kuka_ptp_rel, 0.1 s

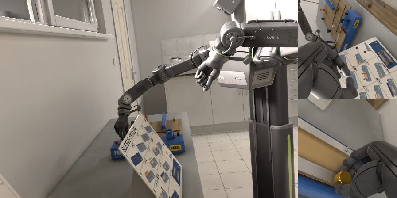R joints 64 56 -85 71 109 -41 -48, 571 -325 84, -1 -2 -100, 68 74 -2, 17, tips 12 24 105, 21 53 105, 6 54 105, -8 33 50, -17 33 45. L joints 123 76 -111 113 122 -64 -92, 470 269 368, 57 -2 -82, 34 92 21, 0, tips 15 -31 91, 16 -48 92, 6 -37 62, -8 -34 56, -18 -33 50. Torso joints 792. Base. Camera 1010 1031 535, -40 -90 -18, -90 42 -13

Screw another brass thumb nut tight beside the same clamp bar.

R: PTP_REL {A1 1.68, A2 0.67, A3 -2.94, A4 3.51, A5 -13.29, A6 1.82, A7 20.22}
R: GRIP(2.5)
